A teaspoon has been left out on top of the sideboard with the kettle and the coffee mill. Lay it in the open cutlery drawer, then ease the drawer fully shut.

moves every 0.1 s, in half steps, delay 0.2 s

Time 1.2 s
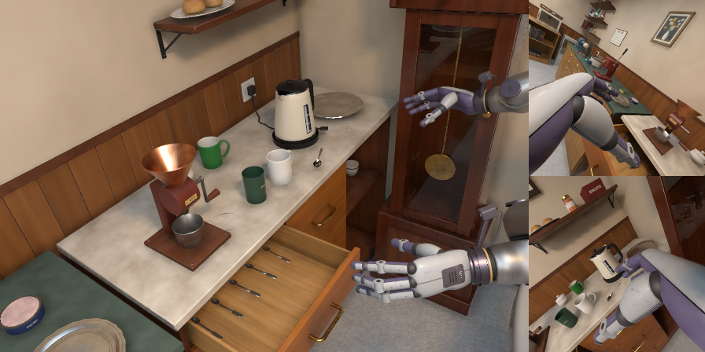C534 R591638516408539496495499600106t516488636i528615637m505616638r482616634 L537646389432532566572516567106t517512636i528385637m505384638r482384634

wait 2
Rr501490502
Rr504459498
Rr506431479
Rr505431459
Rr503457464
Rr501482473
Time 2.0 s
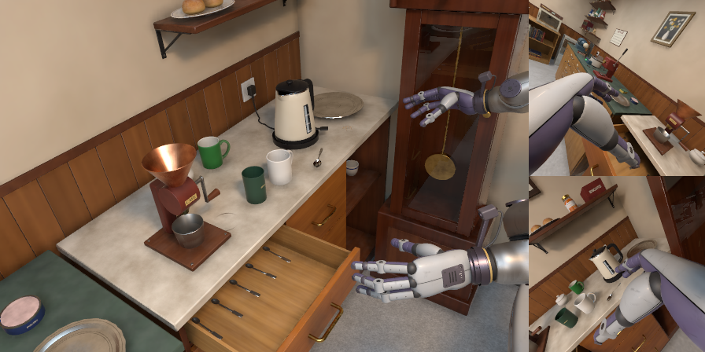C534 R591638516408539496495499600106t516488636i528615637m506616638r486576632 L537646389432532566572516567106t517512636i528385637m505384638r482384634

Rr500494486
Rr500497492
R485506512503496494500t500506501i499494501m500494500
R463516530506492485500t500511501i499489501m500488500
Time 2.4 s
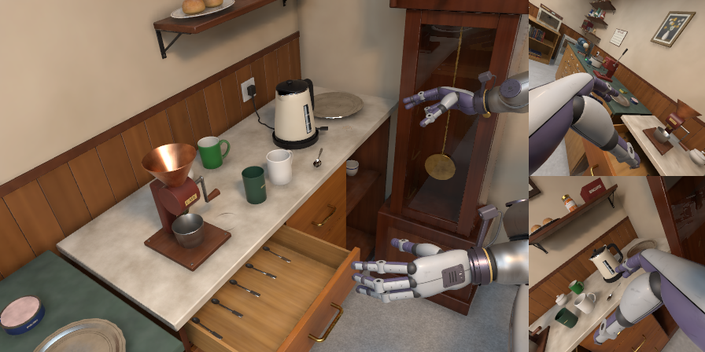C534 R591638516408539496495499600106t516488636i528615637m505616638r489532592 L537646389432532566572516567106t517512636i528385637m505384638r482384634

R445524544510486479500t500512501i499488500m500488500
R435528550513482474500t500512500i499490500m500488500
R433530552517480474500t500511500i499490500m500488500
R435528552519480476500t500512500i499489500m500488500
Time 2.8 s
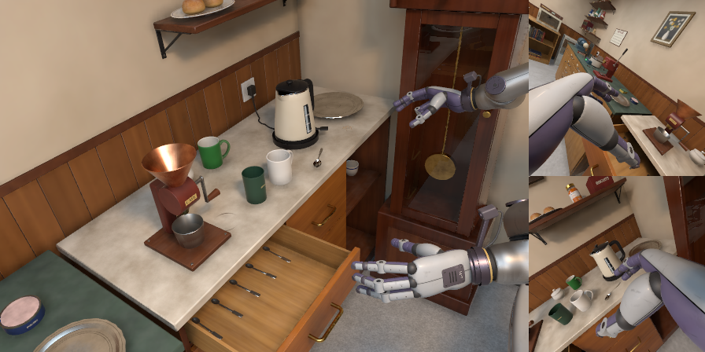C534 R584641521413548492489496599091t517498637i527605638m506606638r489531589 L537646389432532566572516567106t517512636i528385637m506384638r482384634

R439528549519480476500t500512500i499490500m500488500
R441526549519480476500t500511500i499490500m500488500
R439526547520478478500t500510500i499489500m500488500
R441526545522478479500t500509500i499488500m500488500
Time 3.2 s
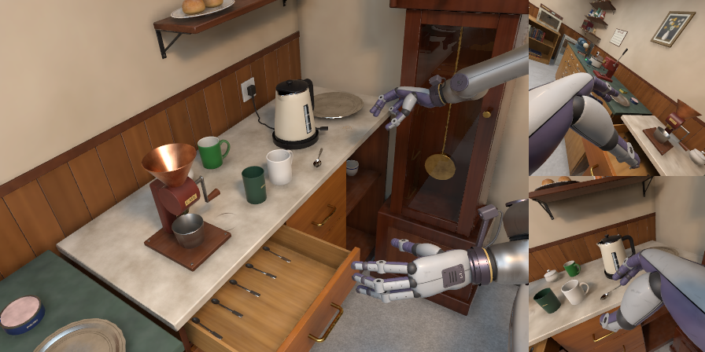C534 R570648531426566487471486595064t517511637i526592638m505591638r489531589 L537646389432532566572516567106t517512636i528385637m506384638r482384634

R439528547522478479500t500509500i499487500m500489500
R437532551522478479500t500510500i499493500m500495500
R435536550522480479500t500499500
R437536545522480481500t501510498i499493498m500493498r500499497
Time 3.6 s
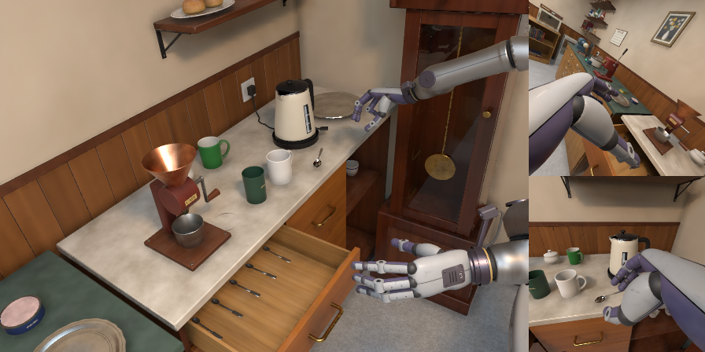C534 R557655542441580487453479586038t517523637i525578638m505577638r489531588 L537646389431532566572516567106t517512636i528385637m505384638r482384634

R438538543524480481500t500502500i500498500m500498500r500500499
R446540540524480479500t500506499i500496499m500497499
R448542536524480479500t501514496i499493498m500494497r500499497
R451544534524480479500t500502500i500499500m500499500r500500501
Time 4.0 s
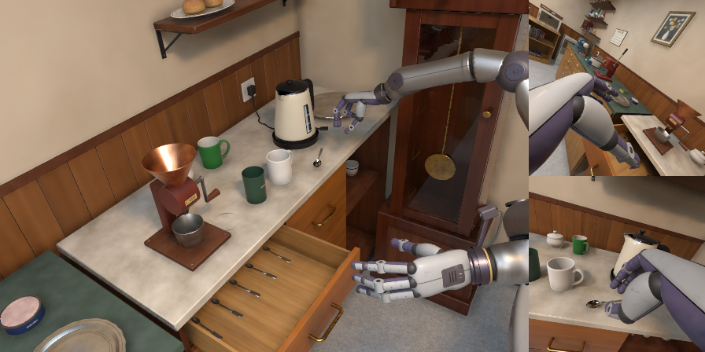C534 R544664552456589493436474573023t517531636i524571637m505570637r489530587 L537646389431532566572516567106t517512636i528385637m506384638r482384634

R455548531524480479500t499497501i500503501m500502501
R459554527522480477500m500505502
R464556522522480477500
R470558519522482479500
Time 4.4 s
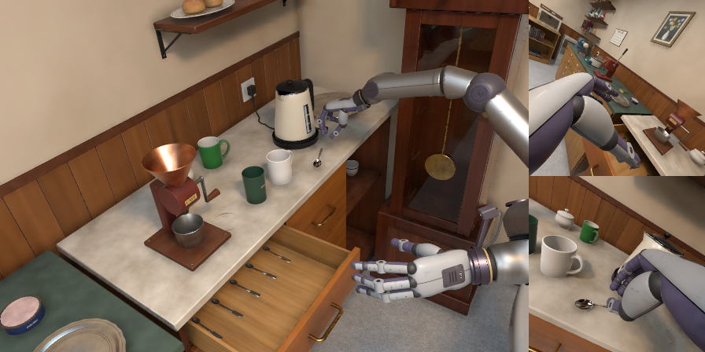C534 R534673559470595502423475559014t517537635i524568637m505568636r489530586 L537646389431532566572516567106t517512636i528385637m505384638r482384634

R476556515518484480500
R483548510512488485500
R491532505507492491500
R496514502504498496500
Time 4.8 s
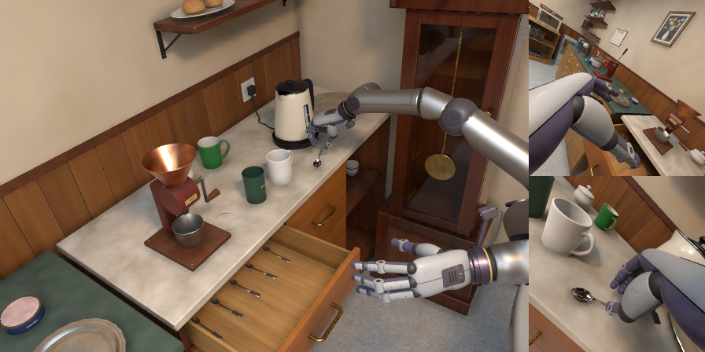C534 R527687564487598515411482541025t516531637i524572638m506572637r489531588 L537646389432532566572516567106t517512636i528385637m505384638r482384634

hold
hold
hold
hold
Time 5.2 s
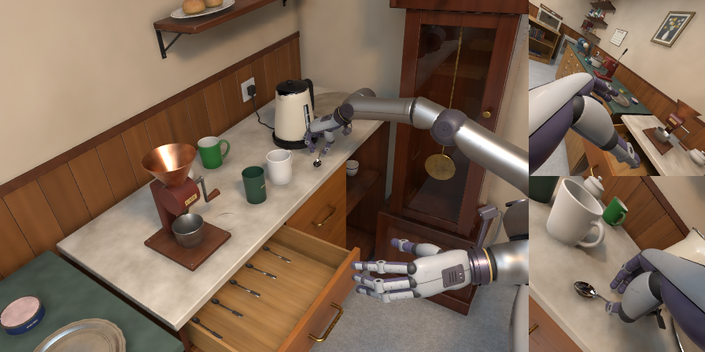C534 R526692565491598518409485538025t516531637i524572638m506572638r489531588 L537646389432532566572516567106t517512636i528385637m505384638r482384634

hold
R500504498
R500508496498500498500
R500508498
R498508498
R500508496498500498500
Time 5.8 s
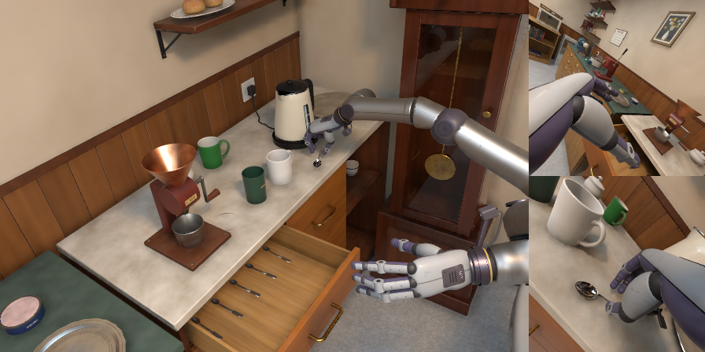C534 R526692564492598518409485538025t516531637i524572638m506572638r489531588 L537646389432532566572516567106t517512636i528385637m505384638r482384634

R500510496
R498510496498500498500
R498510498
R500510498
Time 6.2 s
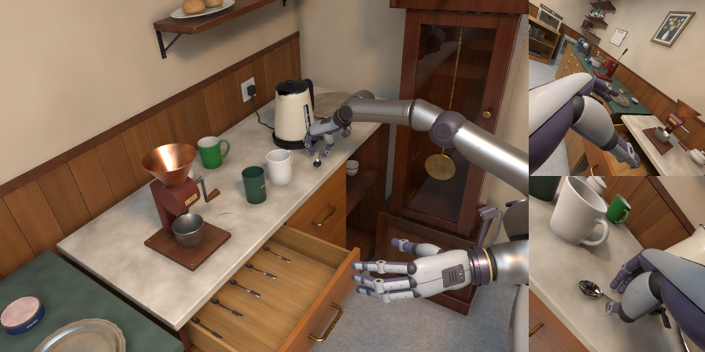C534 R526694564493598517408487538025t516531637i524572638m505572638r489531588 L537646389432532566572516567106t517512636i528385637m505384638r482384634

R502508500
R500508500
R500510500
R500510500
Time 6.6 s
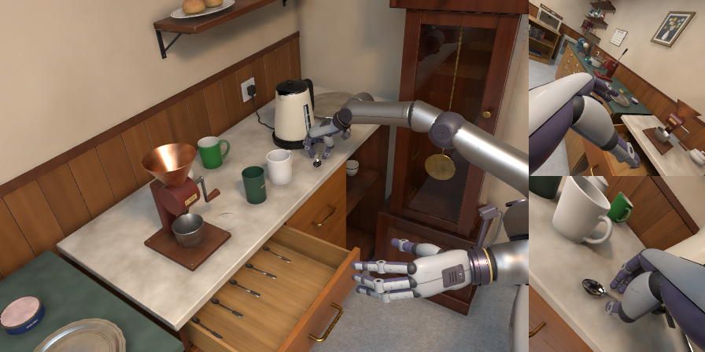C534 R526696563493598516408487538025t516531637i524572638m506572638r489531588 L537646389432532566572516567106t517512636i528385637m505384638r482384634

R500500500
hold
hold
hold
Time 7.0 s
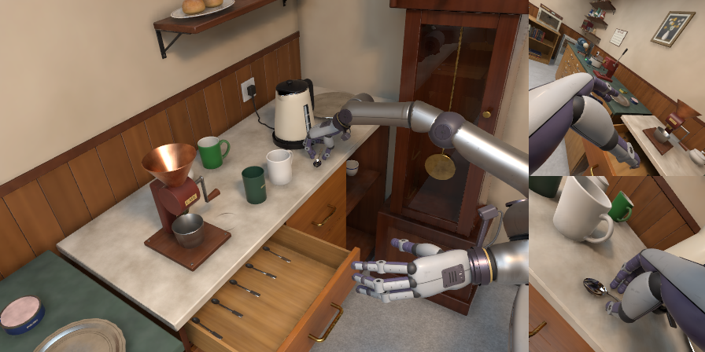C534 R526697563493599516408488538025t516531637i524572638m505572638r489531588 L537646389432532566572516567106t517512636i528385637m505384638r482384634

Rt501500500
hold
Rt501505500i500495500m500496500
Ri499494500
Rt500504500m500496500
R500502500t500504500i499494499m500496500
Ri499494499m500496500
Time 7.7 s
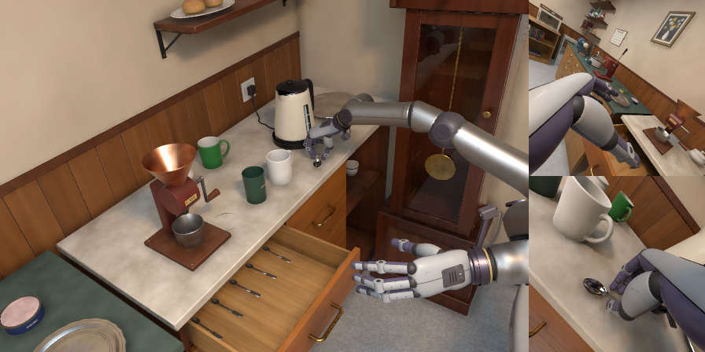C534 R526697563493599516408488538017t517535637i524567638m506569638r489531588 L537646389432532566572516567106t517512636i528385637m505384638r482384634

Rt500503500i500495500m500496500
Rt500504500i500496500m500496500
R500502500t500504500i500496500m500496500
Rt500504500i500495500m500496500
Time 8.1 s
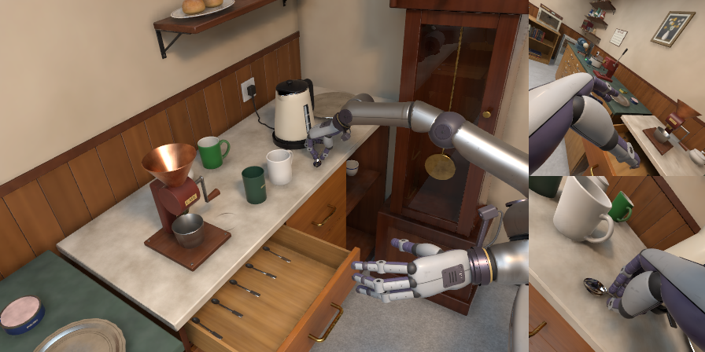C534 R526697563493599516408488538008t517538637i523561638m505564638r489531588 L537646389432532566572516567106t517512636i528385637m506384638r482384634

Rt500504500i500498500m500496500
Rt500499500i500501500m500495500
Rt500504499i500498499m500499499
Rt500508497i500495498m500498498r500499496
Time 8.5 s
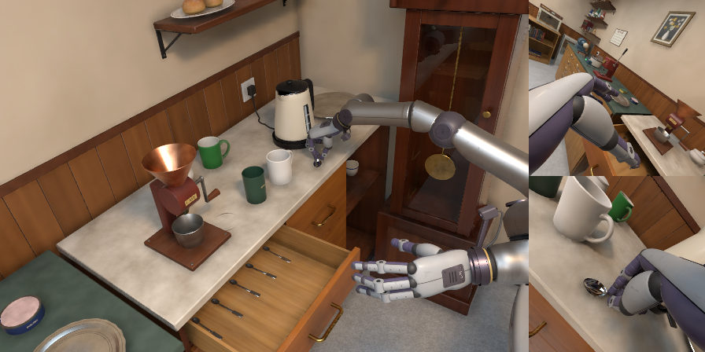C534 R526697563493598516408488538003t517540637i523559638m505560638r489531588 L537646389432532566572516567106t517512636i528385637m506384638r482384634

Rt501510497r500498495
Rm500497498
Rt501508498m500497499r500499495
Rr500499495
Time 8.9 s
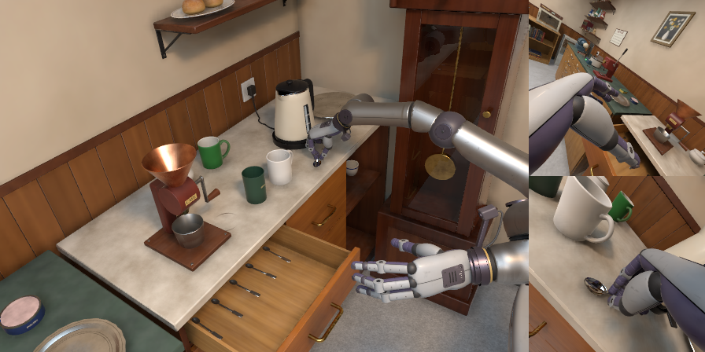C534 R526697563493599516408488538001t516542637i523559638m506560637r489529584 L537646389432532566572516567106t517512636i528385637m505384638r482384634

R498500500r500499495
R500494500r500499495
R500484500r500499495
R500468500502500502500i500494499r500499495
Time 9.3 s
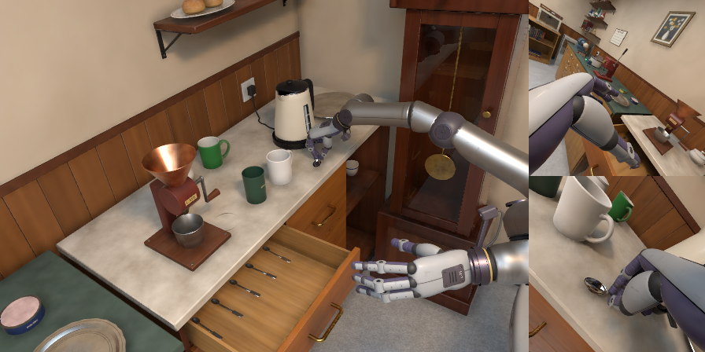C534 R526697563493599516408488538001t516542637i523559638m506560637r489528579 L537646389432532566572516567106t517512636i528385637m506384638r482384634

R500456498504500504500i500494498r500500495
R502444500504500504500
R502446500502500504500i499493498r500501497
R500458500502500504500
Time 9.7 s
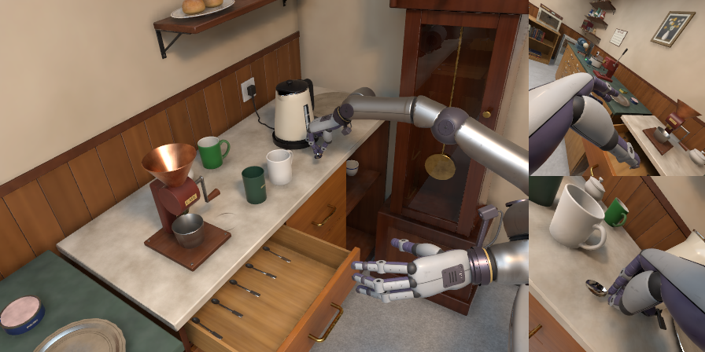C534 R526689563492598518409485538000t516543637i523559638m506558637r489527572 L537646389432532566572516567106t517512636i528385637m505384638r482384634

R500476500
hold
hold
hold
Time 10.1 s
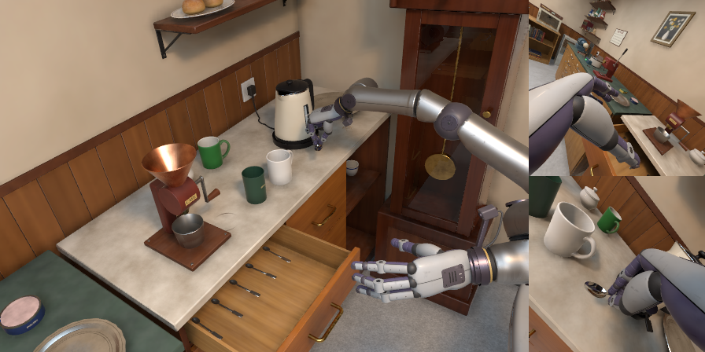C534 R526682563490598519409483538000t516543637i523558639m506558637r489528570 L537646389432532566572516567106t517512636i528385637m505384638r482384634

R492504469496492502500 L496490478
R485506435491484507500t503508498i499493497 L491480457
R478502414489482511500 L489470439
R475508404487482513500 L486466433
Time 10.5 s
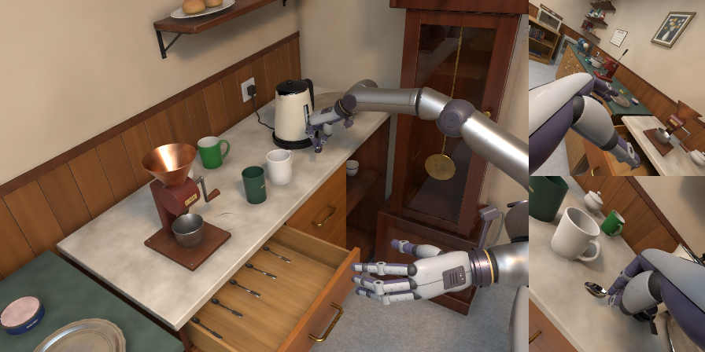C534 R525682558488598517408482534000t516543637i523558639m505558637r489528570 L537645386432532566572516567106t517512636i528385637m506384638r482384634

R474508396488484515500 L488464427
R477510400488488517500 L488468433
R476508394488490519500 L491474441
R474510398490494517500 L493480458
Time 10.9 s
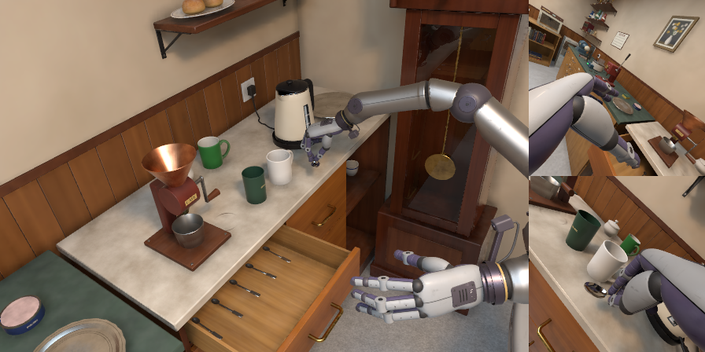C534 R519684537476597506406475525000t516543637i523558638m506558637r489528570 L534637372432532566572516567106t517512636i528385637m505384638r482384634

R472510398492500515500i499492497m500500501 L496488478
R472508396493502513500
R472508396497504510500
R472508398499506508500 L500502500
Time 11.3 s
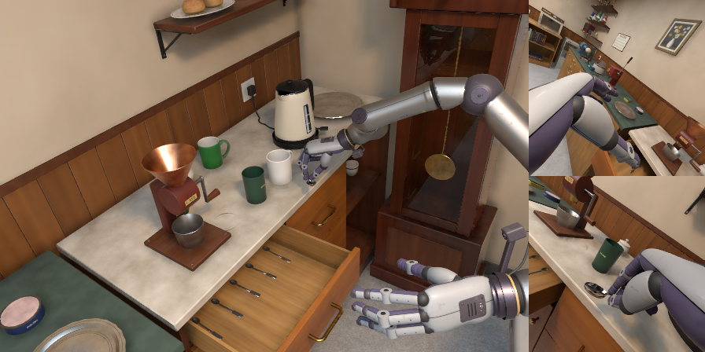C534 R513686514464593500410465524000t516543637i523558638m505558637r489528570 L532634364432532566572516567106t517512636i528385637m506384638r482384634

R476506410501506506500
R480506428500506502500
R480506432500506500500
R477506420504508498500
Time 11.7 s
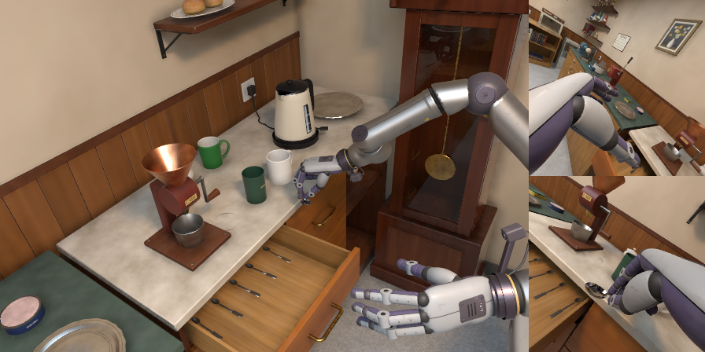C534 R507687493459591502413460528000t516543637i523558638m505558638r489528570 L532634364432532566572516567106t517512636i528385637m506384638r482384634

R473506404506510495500
R470516397505512491500
R468526395505516489500
R469542403506520483500
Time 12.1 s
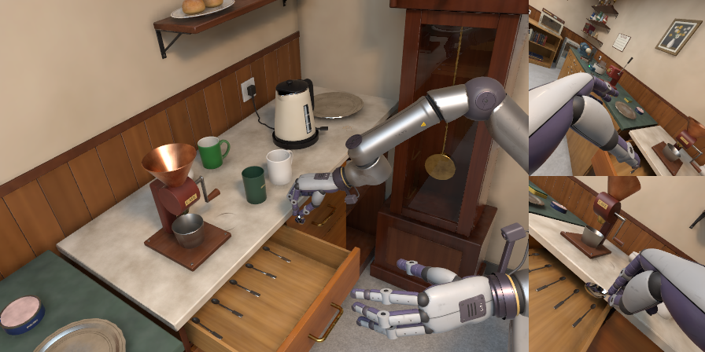C534 R502689475461592508414461533000t516543637i523558638m506558638r489528570 L532634364431532566572516567106t517512636i528385637m505384638r482384634

R472558415505522477500
R476574432501522476500
R478588444499522474500t504508497m500500499
R484596462497522476500
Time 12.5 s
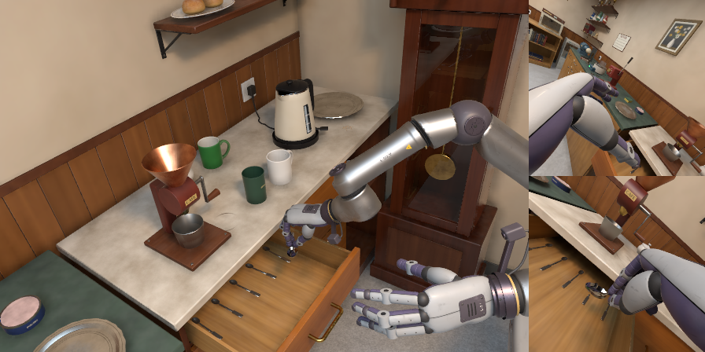C534 R497698457474595516415469544000t516543637i523558638m506558638r489528570 L532634364431532566572516567106t517512636i528385637m506384638r482384634

R489592477496518480500
R493580489496512484500
R495556494497506492500
R498532498
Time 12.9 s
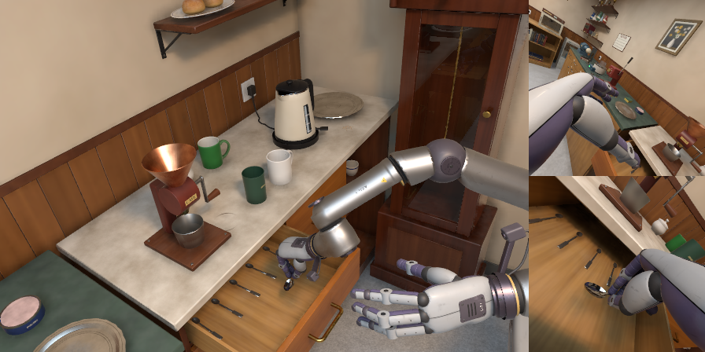C534 R495721448496599517420487558000t517543636i523558638m505558637r489528570 L532634364431532566572516567106t517512636i528385637m506384638r482384634

R500512500500500500500
hold
hold
R500500500
R500506500
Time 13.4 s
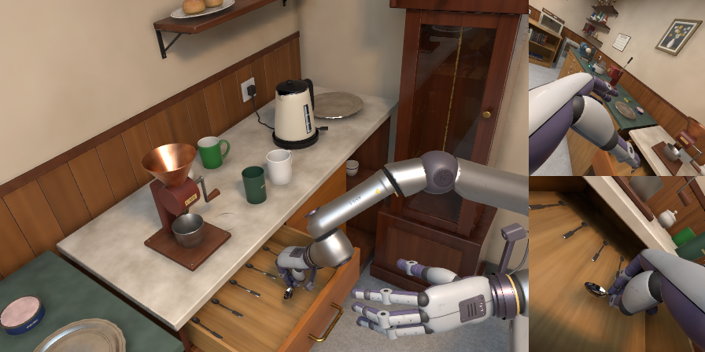C534 R495726447499599516420489560000t517543636i523558638m506558637r489528570 L532634364432532566572516567106t517512636i528385637m506384638r482384634

R500510500
R500510500
R500510500
R498510500
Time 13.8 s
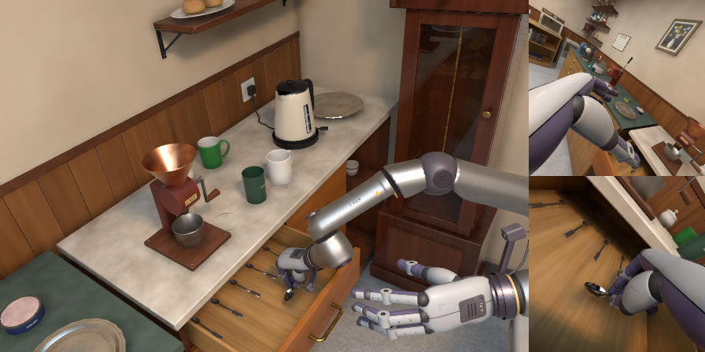C534 R495728447499599516420489560000t517543636i523558638m505558637r489528570 L532634364432532566572516567106t517512636i528385637m506384638r482384634

R498510500
R500508500
R500508500
R500500500t501504499i500494498m500499500r500500501
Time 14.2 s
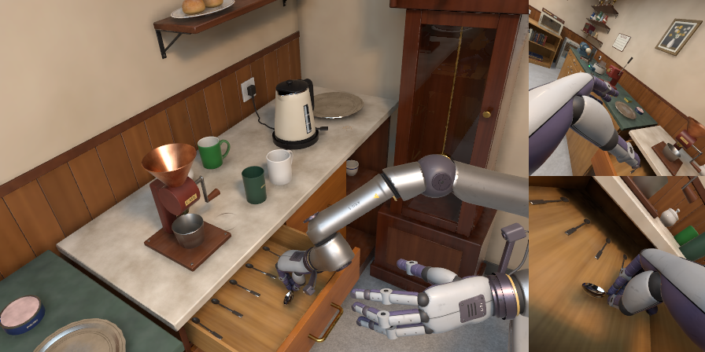C534 R495730447499599516420489560000t518544636i523557638m506558637r489528570 L532634364432532566572516567106t517512636i528385637m505384638r482384634

hold
Rr500501502
Rt499504499i500498499r500501502
Rr500500502
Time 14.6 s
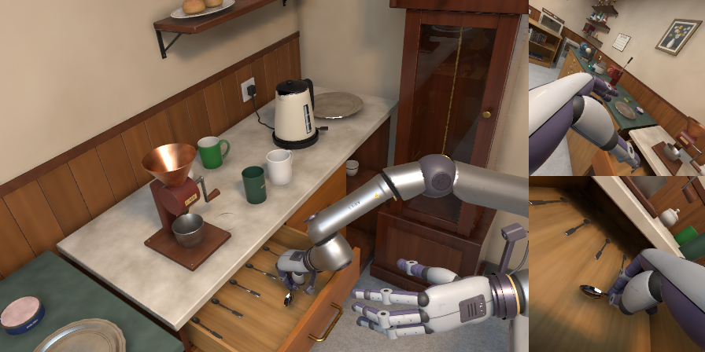C534 R495729447499599516420489560000t518545636i523555637m506557637r489528571 L532634364432532566572516567106t517512636i528385637m505384638r482384634

Rm500499500
Rt500502499i500500499m500501500r500500505
Rt500499501i500502500m500501501r500501509
Rt500495501i501506500m500505501r500502510
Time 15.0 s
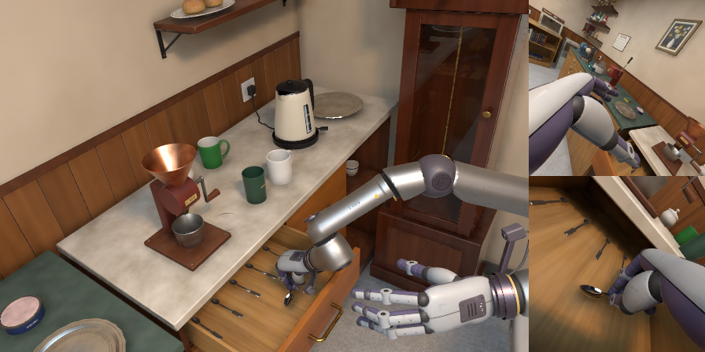C534 R495729447499599516420489560000t516545636i523557638m505557637r489528573 L532634364432532566572516567106t517512636i528385637m505384638r482384634

R502502500t500489501i501512501m500510501r500502509
Rt500483500i502516500m500513500r500501506
Rt500488500i501510500m500510500r500501504
Rt500495500
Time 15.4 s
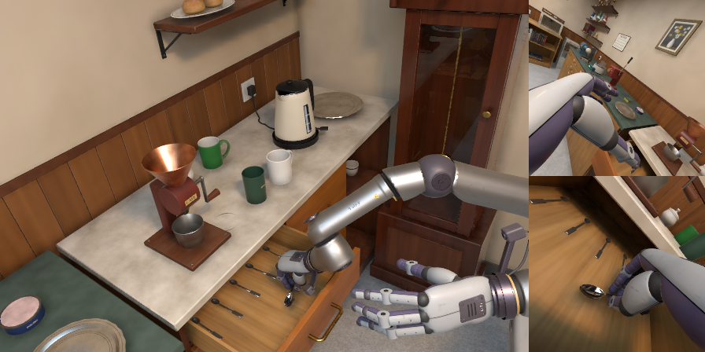C534 R495730447499599516420489560010t516538637i524566638m506564638r489530585 L532634364432532566572516567106t517512636i528385637m506384638r482384634

Rm500502500
R500496500r500500501
R500482500
R502462498500502504500
